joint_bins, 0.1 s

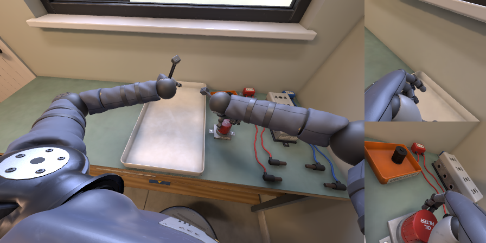R joints 85 5 -101 86 52 -94 116, 559 23 78, 0 0 -100, 86 -52 0, 67, tips 15 5 125, 24 87 126, 6 87 126, -10 41 62, -21 39 57. L joints 55 56 -64 114 11 -88 150, 620 327 170, 77 -14 -62, -18 -98 0, 40, tips 15 -9 125, 15 -84 125, 6 -44 74, -10 -40 66, -21 -40 59. Torso joints 712. Base. Head 26 51. Camera 118 34 577, 56 28 -78, 44 -90 0

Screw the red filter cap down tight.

130 141 126 140 122 155 96 176 128 128 128 127 128 128 128 128 128 128 128 129 128 128 128 128 128 128 128 128 128 128 104 128 128 128 128 128 128 128 128 128 128 128 128 128 128 128 128 128 128 128 128 128
